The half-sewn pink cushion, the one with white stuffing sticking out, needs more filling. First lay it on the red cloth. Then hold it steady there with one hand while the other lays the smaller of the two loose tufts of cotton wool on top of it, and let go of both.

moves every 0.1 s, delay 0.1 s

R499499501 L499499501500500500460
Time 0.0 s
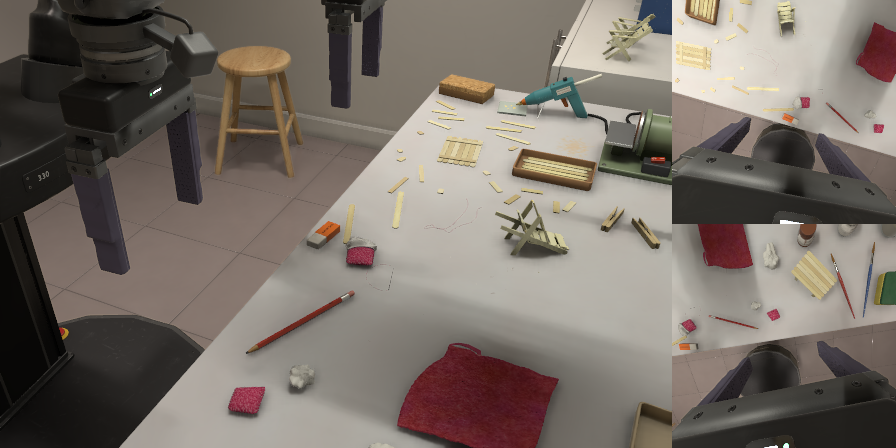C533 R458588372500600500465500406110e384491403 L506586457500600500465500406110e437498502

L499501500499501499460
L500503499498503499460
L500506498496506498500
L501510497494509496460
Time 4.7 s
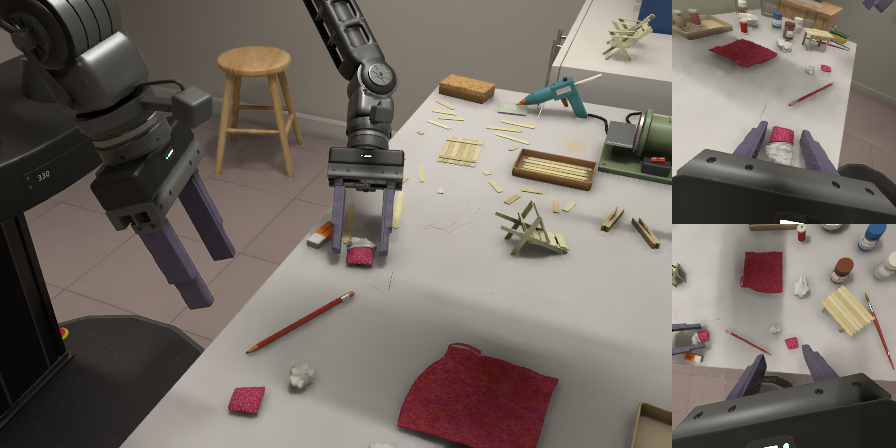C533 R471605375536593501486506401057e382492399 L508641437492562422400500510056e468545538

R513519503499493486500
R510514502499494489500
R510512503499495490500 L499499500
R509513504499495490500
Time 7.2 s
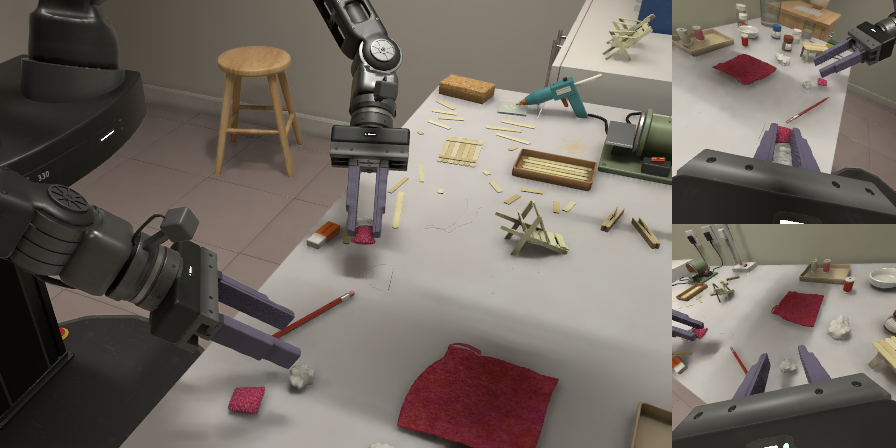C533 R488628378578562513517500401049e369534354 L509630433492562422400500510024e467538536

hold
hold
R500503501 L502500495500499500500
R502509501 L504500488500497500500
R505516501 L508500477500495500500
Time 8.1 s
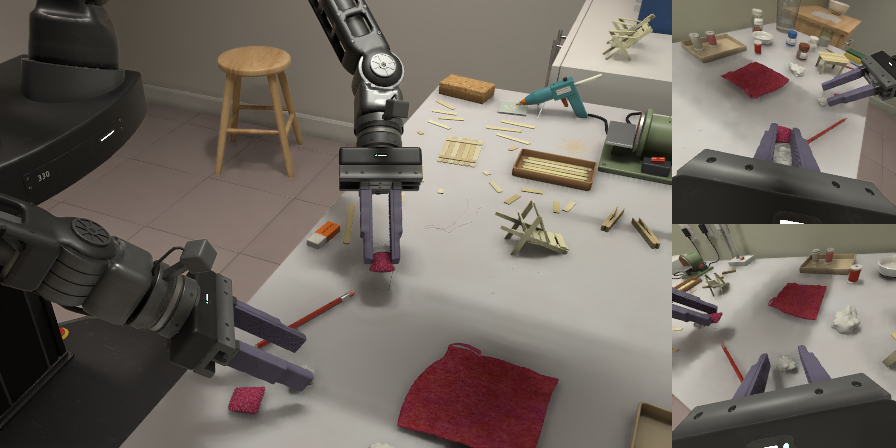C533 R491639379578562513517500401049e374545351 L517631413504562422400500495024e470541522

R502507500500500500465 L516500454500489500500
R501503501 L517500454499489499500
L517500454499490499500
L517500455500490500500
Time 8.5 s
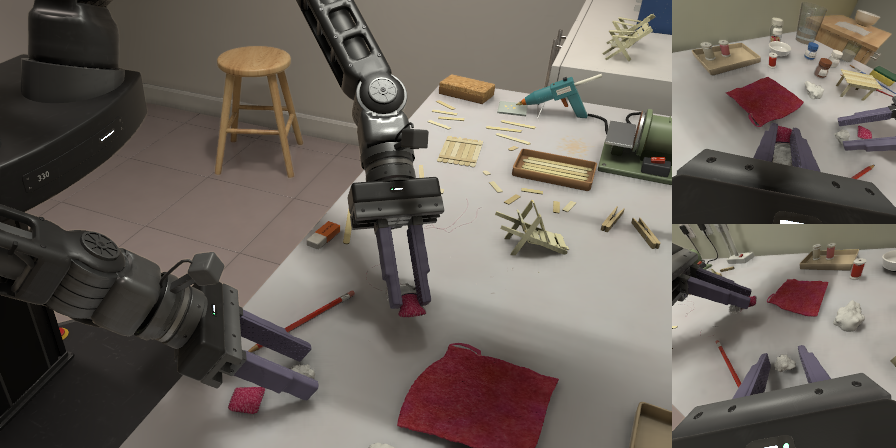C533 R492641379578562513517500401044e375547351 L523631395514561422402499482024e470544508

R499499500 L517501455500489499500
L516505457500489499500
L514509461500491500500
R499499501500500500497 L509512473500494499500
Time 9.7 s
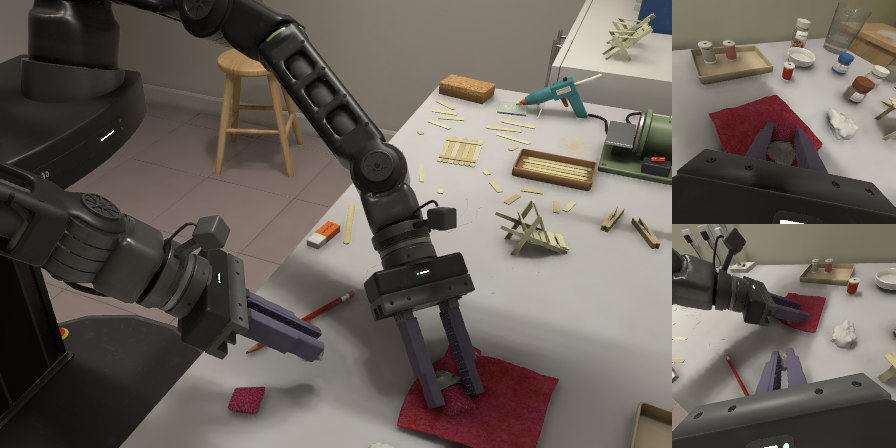C533 R495629378578562513517500401012e376536354 L533641369529562427407500463041e459564475

R501497500500500500500
hold
hold
R499499501500500500497
hold
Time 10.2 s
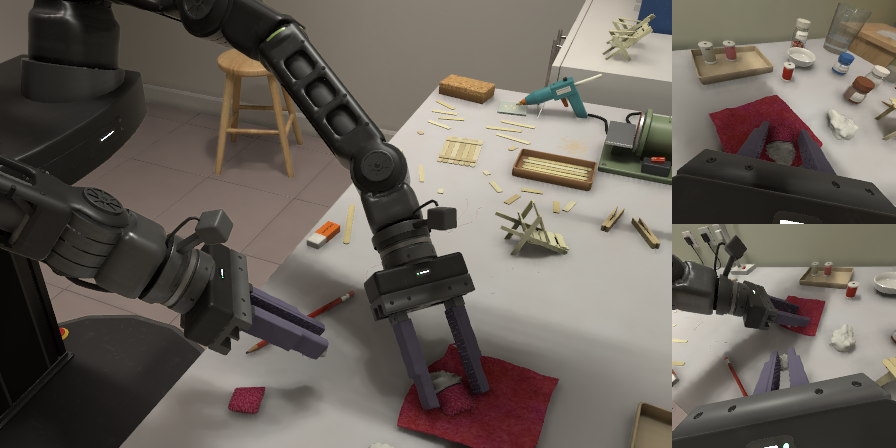C533 R496628378578562513517500401015e377535355 L533641369529562427407500463051e459564475

hold
hold
L499498501
L499497501
hold
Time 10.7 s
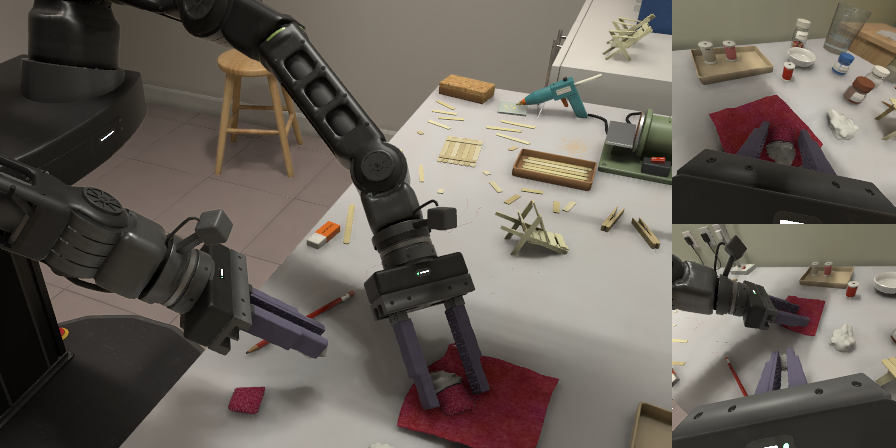C533 R496628378578562513517500401012e377535355 L533640369529562427407500463051e459564475

R500499502500500500503
hold
hold
hold
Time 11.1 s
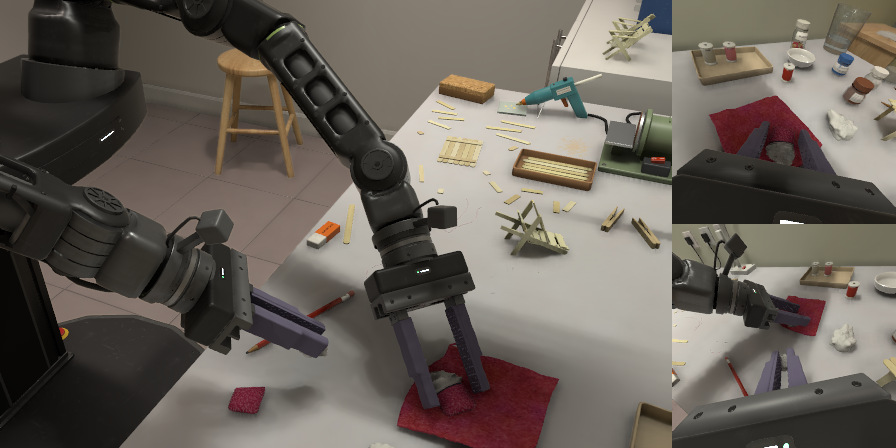C533 R496628378578562513517500401015e377535355 L533640369529562427407500463051e459564475

R499499501500500500497
hold
R500499501499500500509
hold
R499499501
hold
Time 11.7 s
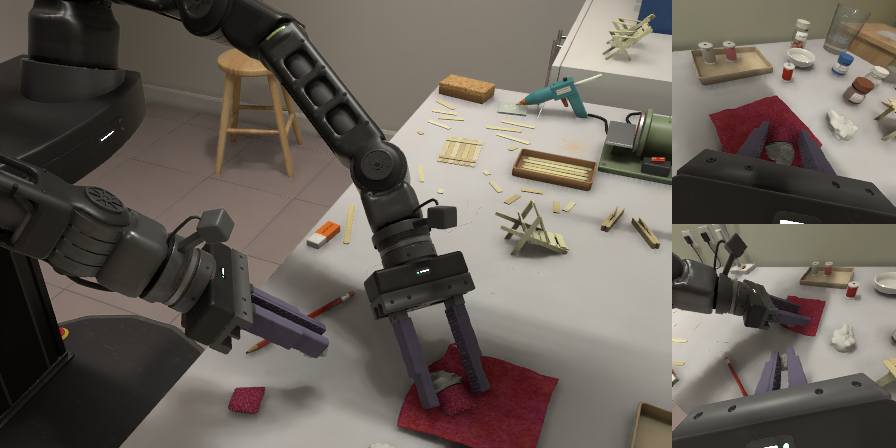C533 R496628378578562513517500401014e377535355 L533640369529562427407500463051e459564475

R501499500 L499499503
R503499500501499500500 L498498505499500500500
R507499499502499500500 L497498509497500499500
R511499498502499500500 L496498512496500498500
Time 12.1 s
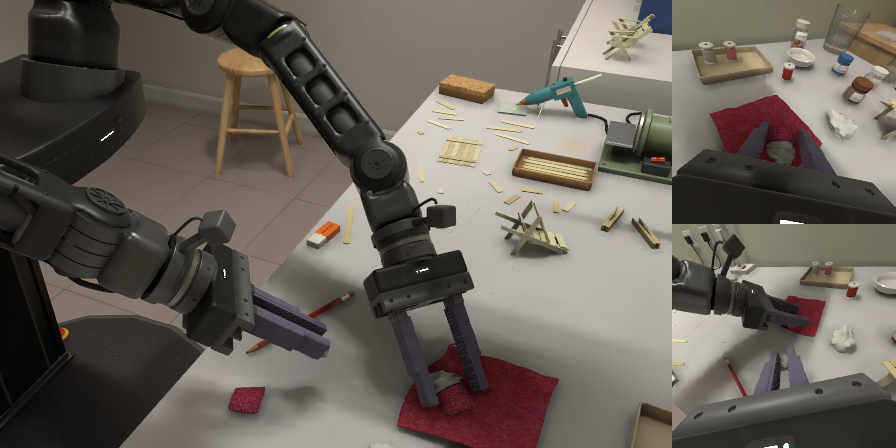C533 R496628378578562514517500401014e377535355 L533640370529561426407500463051e460563476

R516500497503499501500 L495499512496500498500
R521500496505498502500 L496498508497500499500
R526499494505498502500 L497499505498500500472
R528498493505498501500
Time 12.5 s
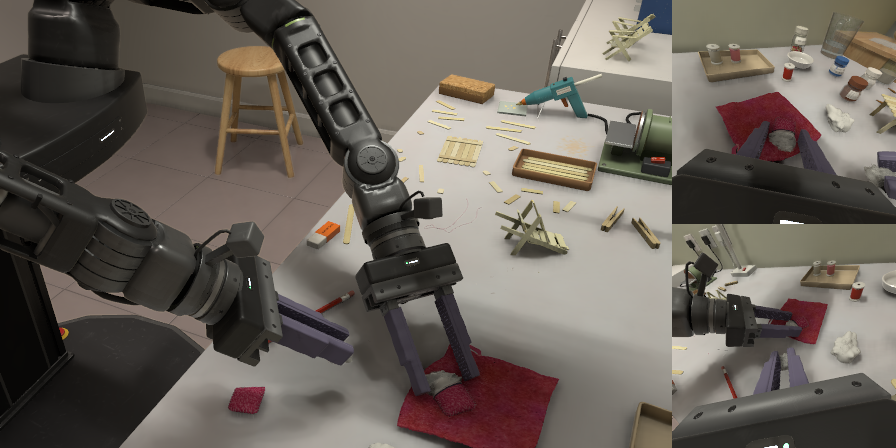C533 R504629376576562519519506402014e384536356 L531640374531557424407500463051e466561486

R529498493506498501500e529507510
R529498492506498502500e531507513
R529498494505497502500e531512513
R529501494505497502500e529518513
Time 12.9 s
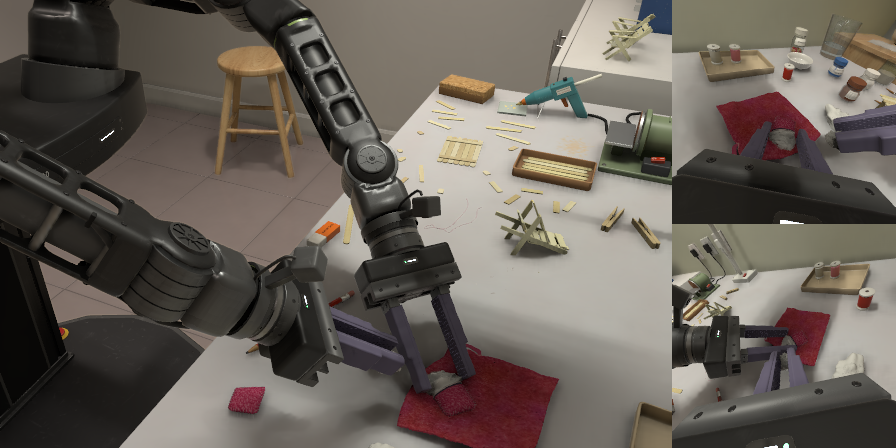C533 R519628372573562528523517404014e399541362 L531640374531556423407500463036e466561487

R528503494505498501500e528523513
R526506494505499501500
R521508496503499501500 L499498501500500500497
R514509499501500500500 L499498501500500500490
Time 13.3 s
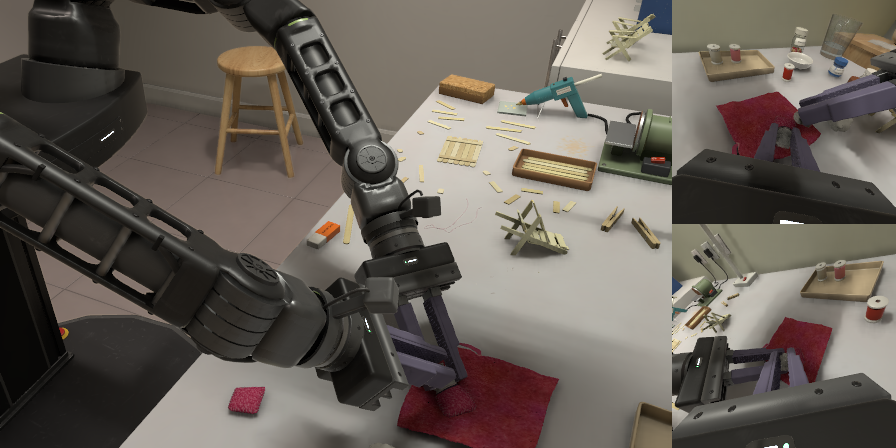C533 R531631369571561536526525407014e411552368 L531640374531556423407500463023e466561487

R508509501501500500500 L499499501500500500490
R504508502
R502506501 L500499501499500500509
R501505501
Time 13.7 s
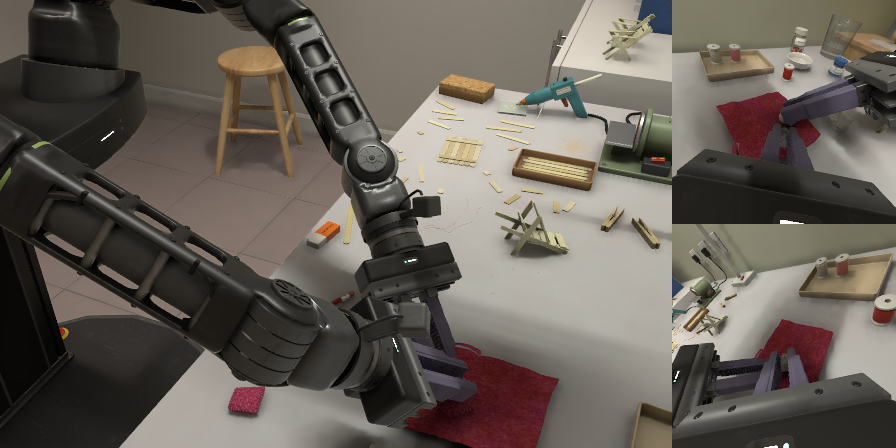C533 R534635370570561537527526407014e414557370 L531640374531556423407500463013e466561487

R501502501
hold
hold
R499499501
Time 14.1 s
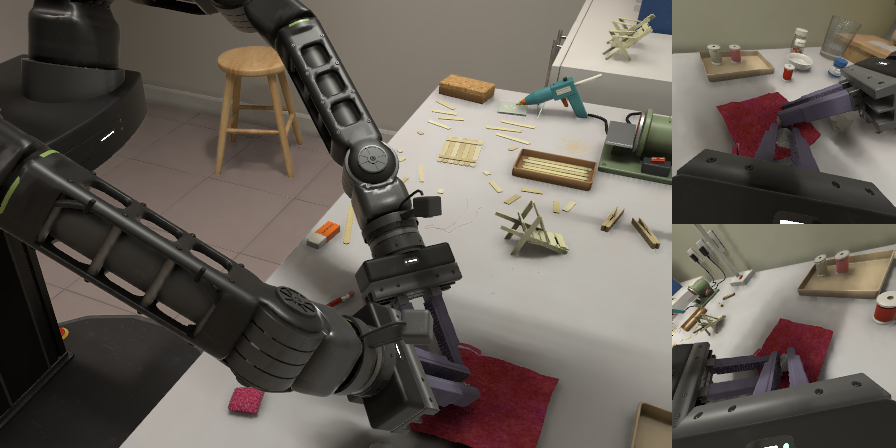C533 R535636370570561537526526407014e415558370 L531640374531556423407499463022e466561487

hold
hold
R499499501500500500522
hold
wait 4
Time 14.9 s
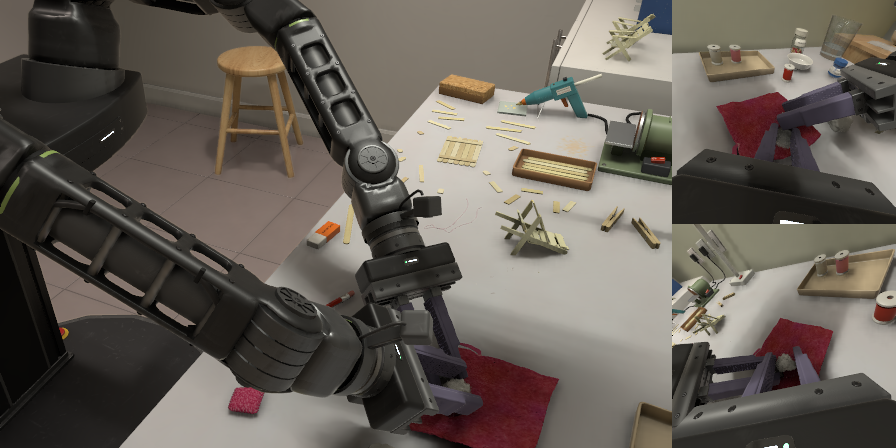C533 R535636370570561537526526407036e415558370 L531640374531556423407499463022e466561487

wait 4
R497498501
R494495499
R490490496
R487484494
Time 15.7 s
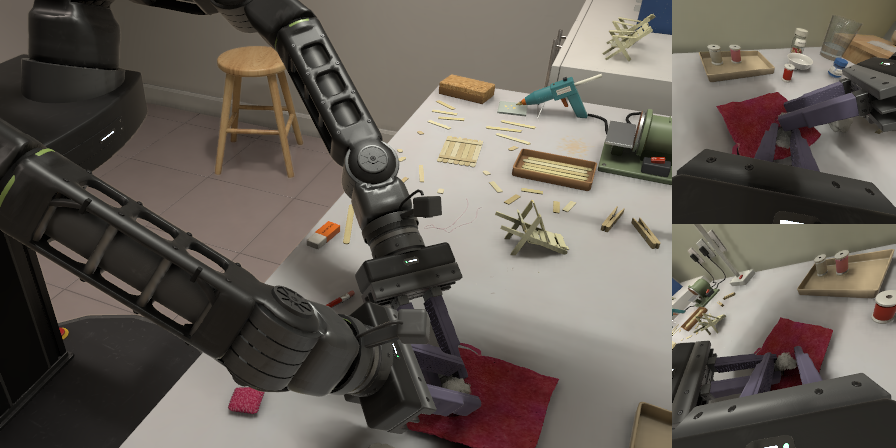C533 R534636369570561537526526407036e414557370 L531640374531556423407499463022e466561487

R484476493
R482467492
R483463493
R486466494500500500500
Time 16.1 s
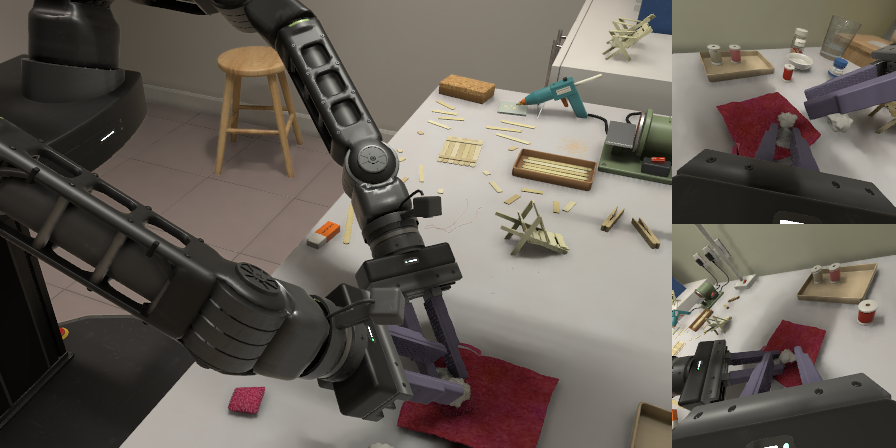C533 R527626366570561537526526407036e407547365 L531640374531556423407499463022e466561487

R490473496 L499499501500500500532
R493482499
R496490500
hold
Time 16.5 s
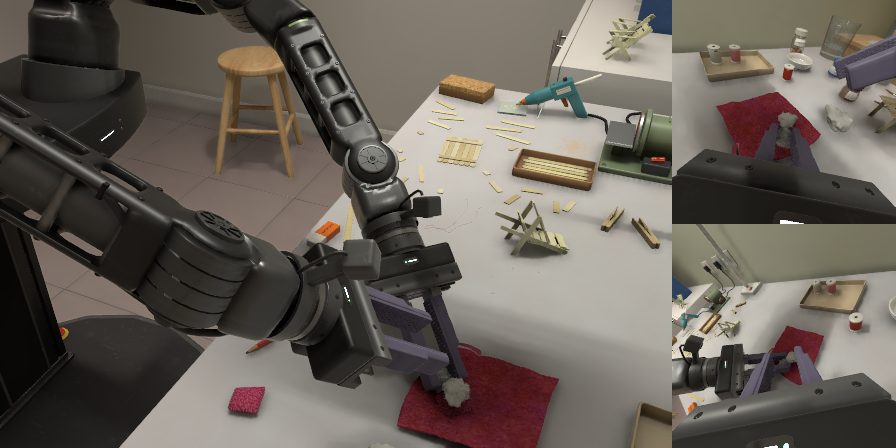C533 R523613363570561537526526407036e401537364 L531640374530556423407499463022e466561487

hold
hold
L498497504
L497495507
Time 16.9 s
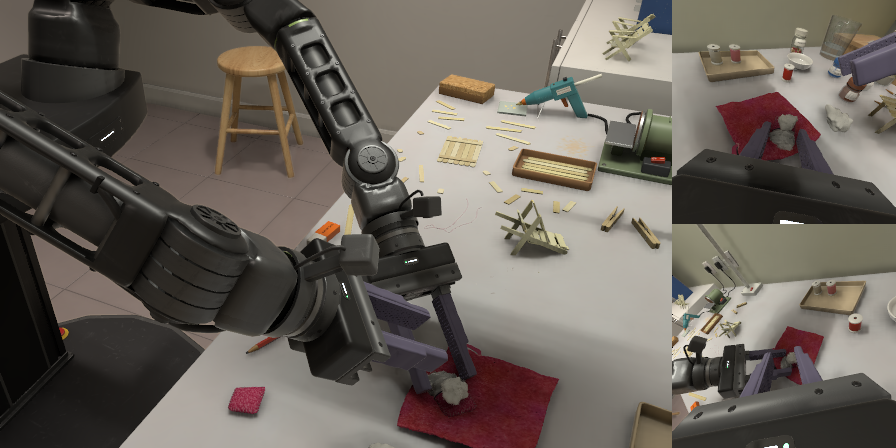C533 R523613363570561537526526407036e401537364 L531640374530556423407499463054e466561488

L496491511
L494486515
L492477518
L492469520
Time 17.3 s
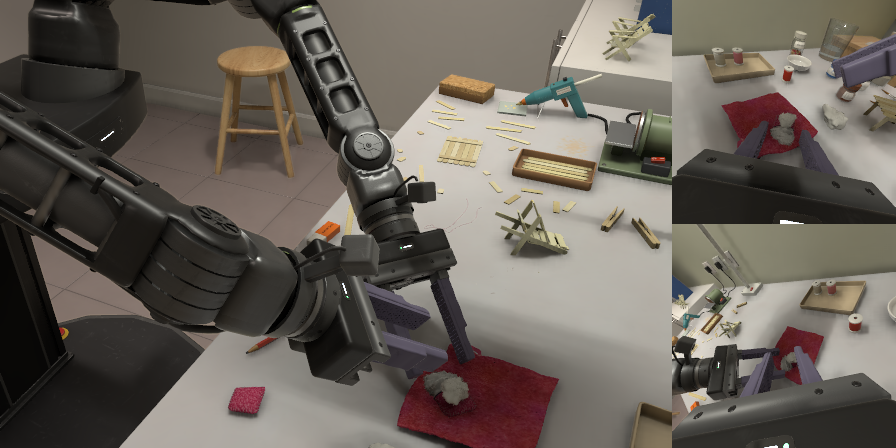C533 R523613363570561537526526407036e401537364 L529636378531556423407500463054e468556493

L493466519
L493467515
L495474511
L497482507
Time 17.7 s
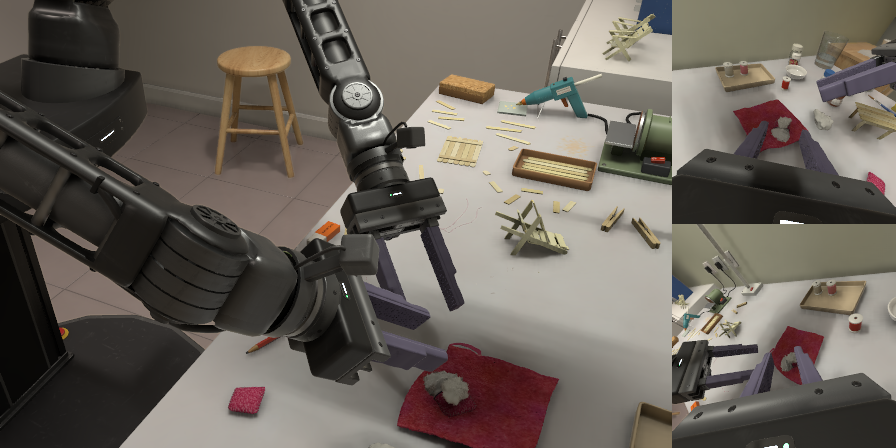C533 R523613363570561537526526407036e401537364 L526623386531556423407500463054e469542503

L498490504
hold
hold
L499499501
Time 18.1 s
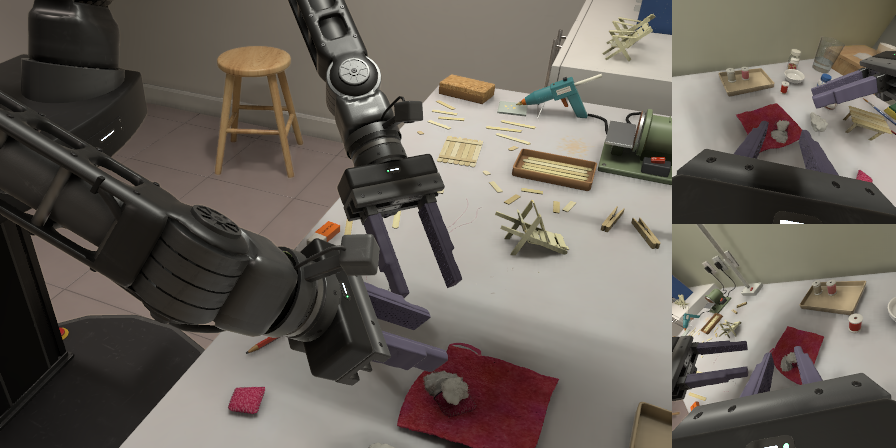C533 R523613363570561537526526407036e402537364 L526618388531556423407499463054e468538504

hold
hold
hold
hold
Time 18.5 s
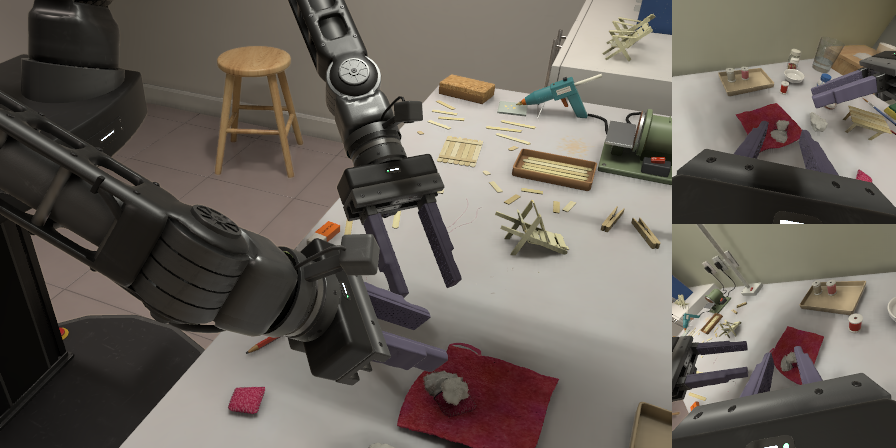C533 R523613363570561537526526407036e401537364 L525618388530556423407499463054e468537505

hold
hold
hold
hold
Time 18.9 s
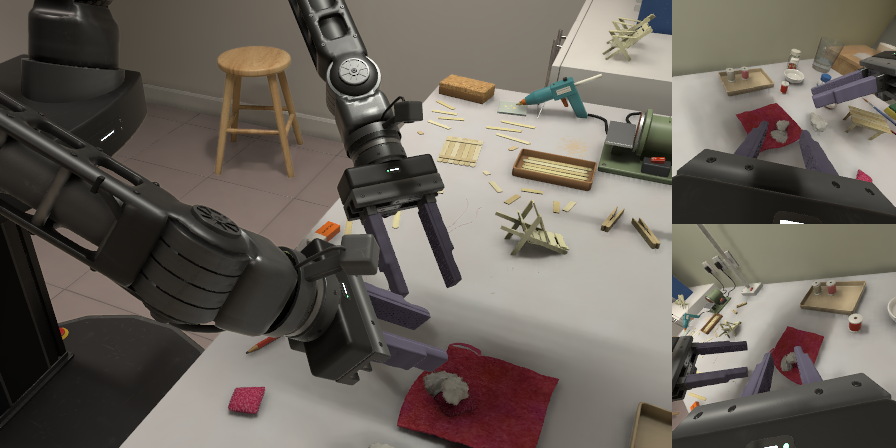C533 R523613363570561537526526407036e401537364 L525618388530556423407499463054e468537504

done
